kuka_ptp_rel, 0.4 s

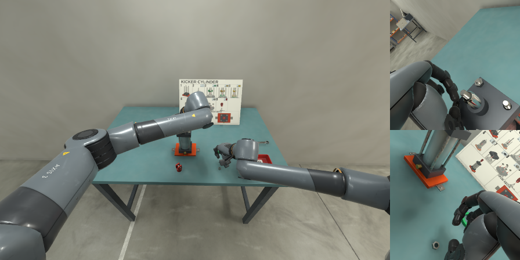R joints 46 65 -74 119 29 -50 65, 542 -129 64, 0 1 -100, 95 32 0, 12, tips 17 26 107, 26 66 109, 6 44 75, -13 40 67. L joints 71 27 -70 80 50 -115 134, 634 86 166, 1 0 -100, -27 -96 -1, 2, tips 17 -31 107, 25 -55 109, 6 -45 64, -14 -43 57. Torso joints 672. Base. Head 0 42. Camera 133 0 634, 74 0 -67, 0 -100 0

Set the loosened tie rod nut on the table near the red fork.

R: PTP_REL {A1 -0.06, A2 0.03, A3 0.01, A4 0.09, A5 -0.12, A6 -0.04, A7 0.07}
R: GRIP(11.8)
L: PTP_REL {A1 6.72, A2 0.14, A3 -6.00, A4 -3.23, A5 11.94, A6 0.15, A7 9.69}
L: GRIP(0.0)
SET_base({forward 0.0, left 0.0, turn_left -0.04})
